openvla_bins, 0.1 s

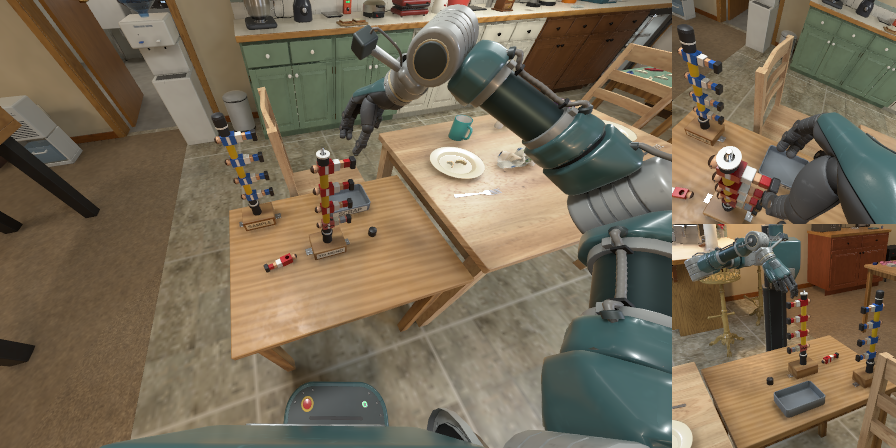R 34 -180 484, -32 67 67, -29 -74 60, 49, tips 15 15 124, 23 79 125, 7 79 125, -10 40 66, -22 39 60. Base. Head 0 51. Camera 652, 0 -62 -78

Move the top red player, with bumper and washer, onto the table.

123 129 126 127 126 130 130 128 128 128 128 128 128 128 128 128 128 128 128 128 128 128 128 128 128 128 128
